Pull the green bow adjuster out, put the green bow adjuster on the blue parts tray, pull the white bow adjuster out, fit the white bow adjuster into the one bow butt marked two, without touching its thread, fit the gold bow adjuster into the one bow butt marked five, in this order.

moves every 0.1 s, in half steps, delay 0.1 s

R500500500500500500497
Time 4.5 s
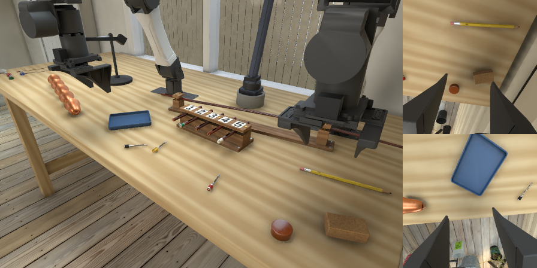C529 R429559421500600500585500447075 L555559342500600500585500447075

R508502496
R522504492499502502489
R545508485495504503500
R573514477492506507490
R595518468491508508500
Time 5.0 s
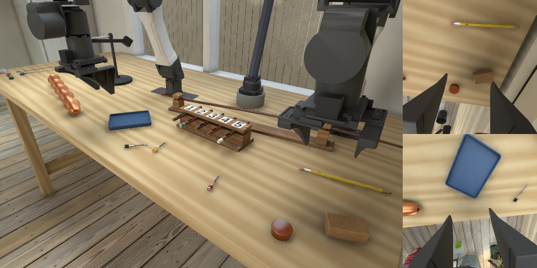C529 R435560419499600498584500446055 L555559342500600500585500447075

R606520464491508508491
R610520463488508508500
R614520461488508508490
R614520461490508510500
R613522462491508508492
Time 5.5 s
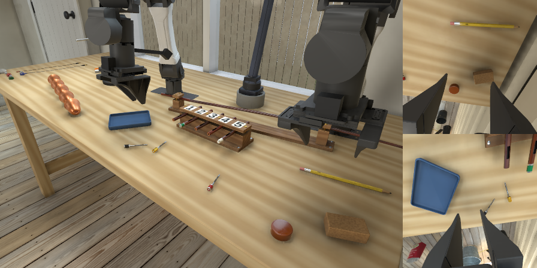C529 R460565410492599489580500441035 L555559342500600500585500447075

R609522464489508507500
R606522464489508507497
R588518471491508508500
R562514481
R537508489497504503500
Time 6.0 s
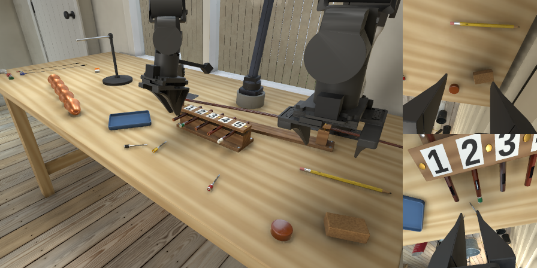C529 R484570403485597482577500436024 L555559342500600500585500447075

hold
R505502497499500502500
hold
R500500497
R501504496500498500500
R498510493500494500500
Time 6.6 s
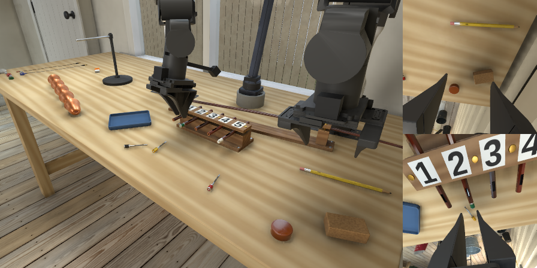C529 R487570402484597482576500435024 L555559342500600500585500447075

R499520492500492500500
R499532492
R499534494500496500500
R500528497
R501516498
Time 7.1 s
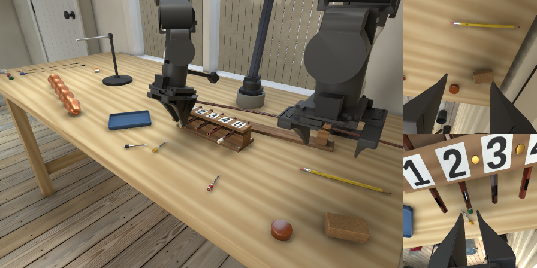C529 R487575400485597481579500438024 L555559342500600500585500447075

R500508500
hold
R500502500500500500476
hold
hold
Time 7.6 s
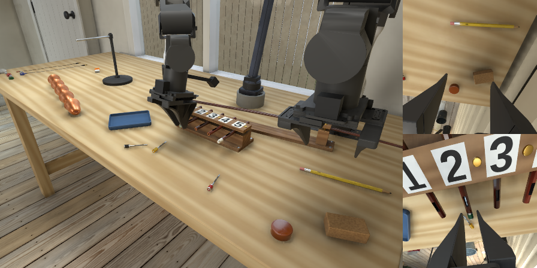C529 R487577400485597481579500439017 L555559342500600500585500447075

hold
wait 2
R491500485495500503500
R483498471489502507500
R476498460487502507500
R472498455
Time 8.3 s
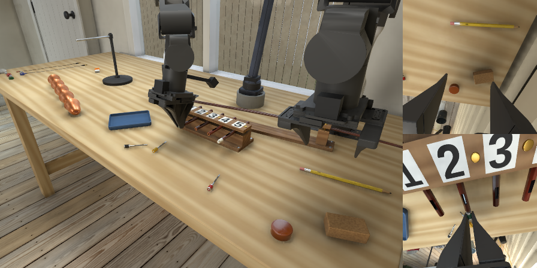C529 R486577399484597480579500439007 L555559342500600500585500447075

R469498452491502505500
R470500455492502504500
R470500458495502503500
R473502463499500502500
R479502472501500498500
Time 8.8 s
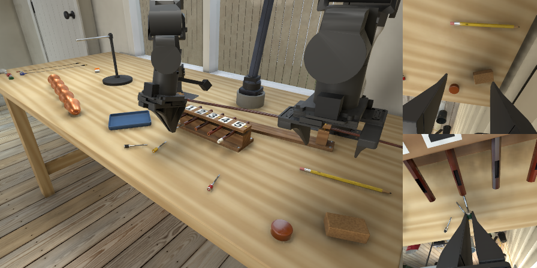C529 R481578392484597480579500439007 L555559342500600500585500447075

R482502481501500498500
hold
hold
hold
R492494507 L491502508499500502497
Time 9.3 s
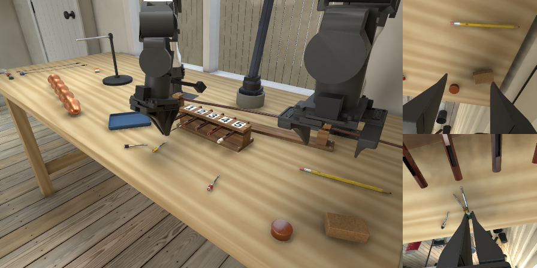C529 R478578389485597481579500439007 L555559342500600500585500447075

R482484516 L477506520496502502489
R466472532 L456512536492504507500
R450466547 L436518554488506508490
R437472559 L425522565487508510500
R429484569 L417524572485508509491
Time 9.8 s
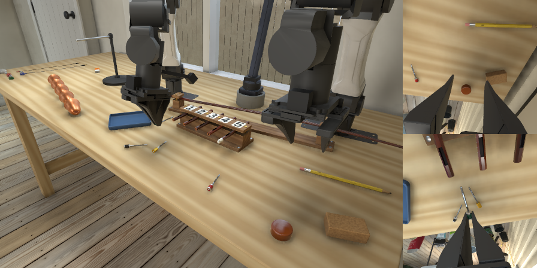C529 R471573396485597481579500439007 L546562350496600494583501445054

R425492571 L414524575484508510500
R424498572 L414522575484508510490
R424506569 L414520575486508512500
R424518569 L414522575486508512492
R429538566 L418522573487508510500
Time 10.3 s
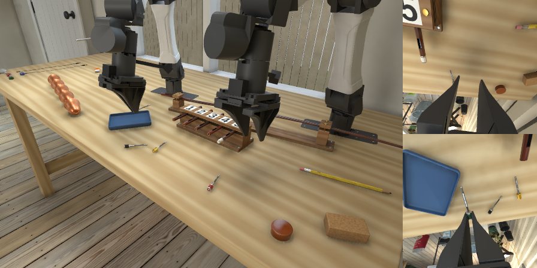C529 R453572412485597481579500439007 L526567367486598483579501439027

R438552561 L425520568485506509497
R452540546 L440516552489506507500
R469520529 L460512537493504505500
R485506516 L479506519
hold
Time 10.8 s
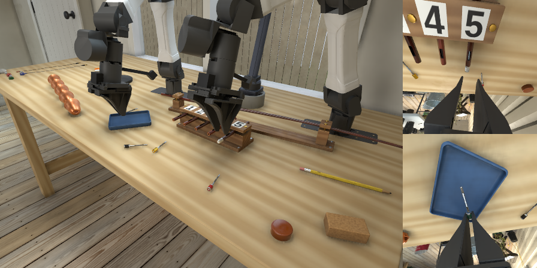C529 R441580423485597481579500439007 L511571380479595476576500435024

hold
hold
R501506498 L500508497503494503500
R501512498 L498514496508490506500
R500524500 L500526497512488507500
R500530500 L498534499511490506500
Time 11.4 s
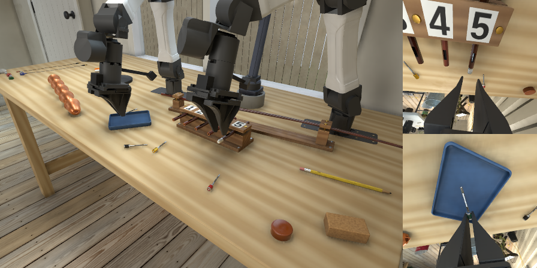C529 R441581424485597481579500439007 L511572380478595477578503437024

R501528498 L498532499506492505500
R501522498 L498524499
hold
hold
L500502500
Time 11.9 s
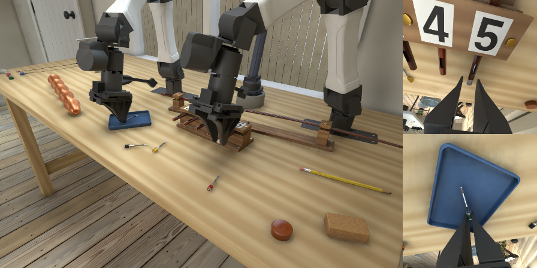C529 R441586424485597481579500439007 L511578380476595480581508441024

R501502498500500500513 L500502500500500500476
hold
hold
hold
hold
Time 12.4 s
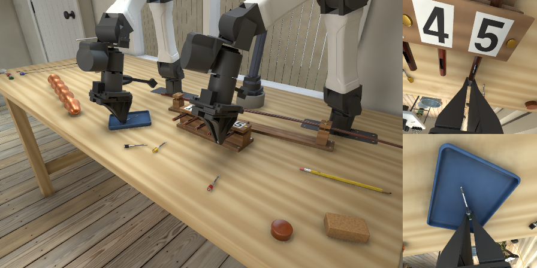C529 R441587424485597481579500439007 L511578380476595480581508441007

hold
hold
hold
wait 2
R500488500 L486498489496498505500
R497468500500500500510 L475494477492498509500
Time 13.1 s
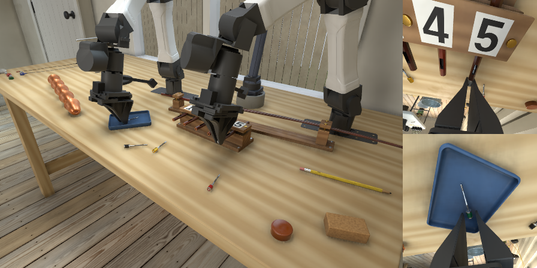C529 R441586424485597481579500439020 L511578380476595480581508441007

R487436494 L465494470491498511500
R473408491500498500522 L460494463
R456396488 L460494460
R446398487500500500509 L463496460497498507500
R452420490 L466498462497500503500
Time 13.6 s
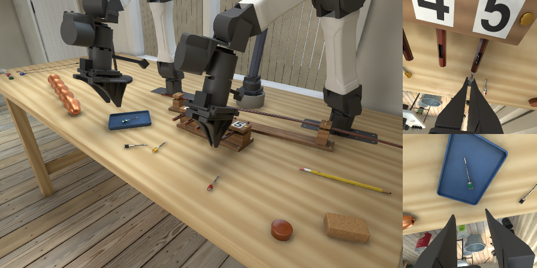C529 R435569422484597480579500439060 L507578375475595479581509442007

R465446492 L472500467500500500500
R481474498 L482502475501500498500
R493490499 L488502483503500497500
L493502489
hold
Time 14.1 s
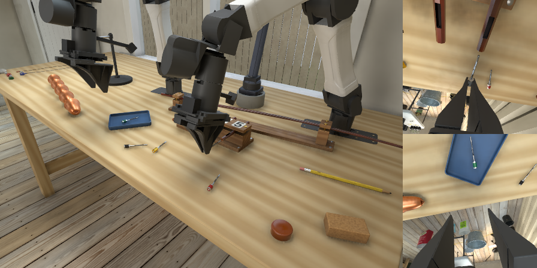C529 R429559421484597481579501439060 L502578369476595480581508442007

hold
hold
L488500498
L473500501
L451500517
L431500537
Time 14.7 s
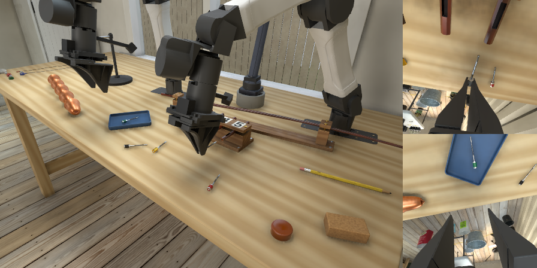C529 R428559421484597481579501439060 L499578369476595480581508442007

L417500559
L412500571501500498500
L422500568
L437502559
L462502544
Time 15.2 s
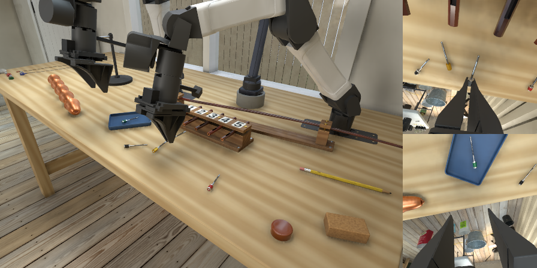C529 R428559421484597481579501439060 L480578383476595481581509442007

L487502528500500497500
L503502518
L507502511
L506500505
hold
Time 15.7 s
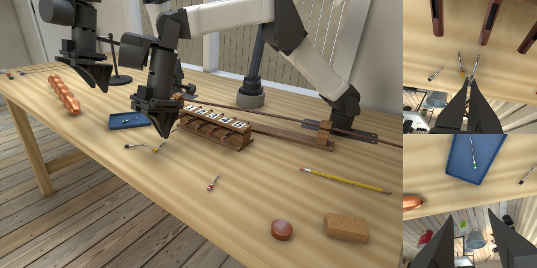C529 R428559421484597481579501439060 L477579389477595481581508441007

hold
R500500500
L500498500
L502498504
L502496507
L504496511
L504496511
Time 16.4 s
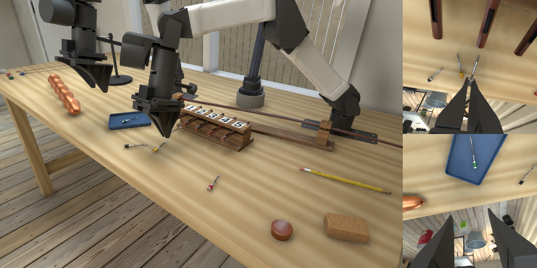C529 R428559421484597481579501439060 L478578390477595481581508441007

hold
L500498503
hold
hold
L502498504
L505498507
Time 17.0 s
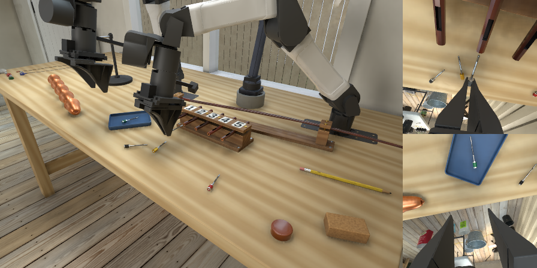C529 R428559421484597481579501439060 L479578391477595481581508441007

L507498508
L508498509
L512500514
L515500517
L513500513
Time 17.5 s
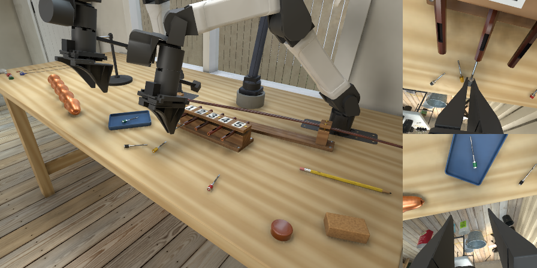C529 R428559421484597481579501439060 L481578394477595481581508441007

hold
hold
hold
L514500514504500495500
L530502527506502492500
L541504535507502488500
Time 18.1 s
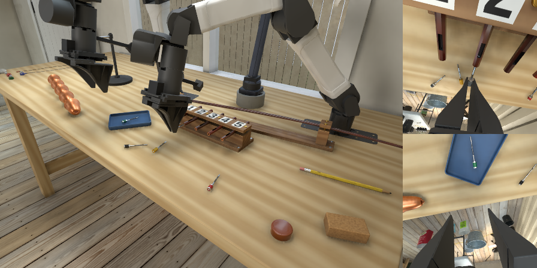C529 R428559421484597481579501439060 L482578396477596482581508441007

L549504542508502486500
L552504544510504485500
L553504545
L553504543511504483500
L551504539512502482500
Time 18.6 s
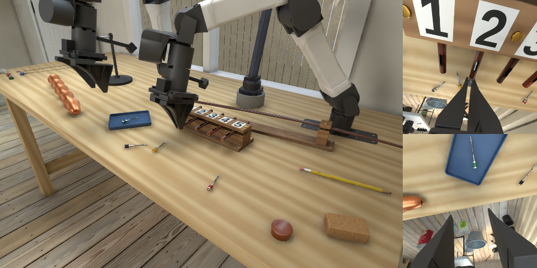C529 R428559421484597481579501439060 L487578401478596482580507441007

L548504533
hold
hold
L524502514508502491500
L504500501501500498517
L501500498500498500500
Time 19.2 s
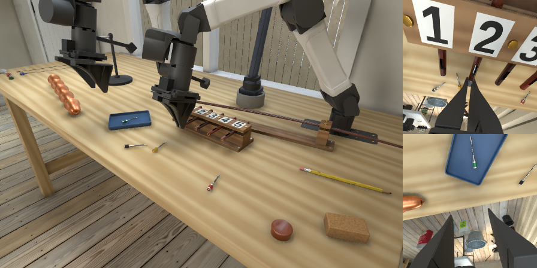C529 R428559421484597481579501439060 L487578401477595481581508441007

L504500501
hold
hold
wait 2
L503490503
L503482503
